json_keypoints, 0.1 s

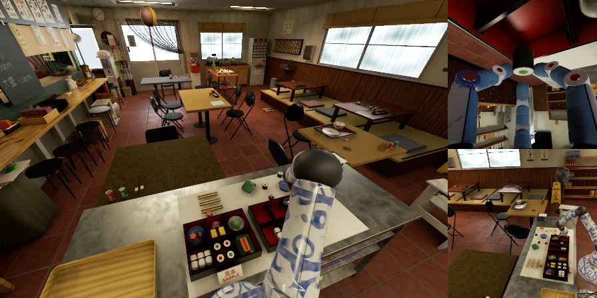R 345 -430 918, -32 -48 -82, 49 -82 29, 28, tips 0 -22 146, 21 13 147, -16 9 145. Base. Camera 24 122 1598, 79 -27 -55, -32 -95 0
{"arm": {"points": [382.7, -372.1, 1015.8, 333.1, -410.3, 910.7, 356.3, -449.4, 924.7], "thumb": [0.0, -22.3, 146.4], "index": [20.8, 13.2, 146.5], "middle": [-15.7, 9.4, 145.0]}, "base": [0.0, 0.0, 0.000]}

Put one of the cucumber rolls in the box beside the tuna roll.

{"arm": {"points": [380.2, -323.9, 1014.9, 328.6, -363.6, 912.7, 341.9, -392.2, 922.4], "thumb": [0.0, -20.2, 145.6], "index": [17.9, 9.9, 145.4], "middle": [-15.5, 9.4, 145.1]}, "base": [-0.1, -0.1, 0.000]}
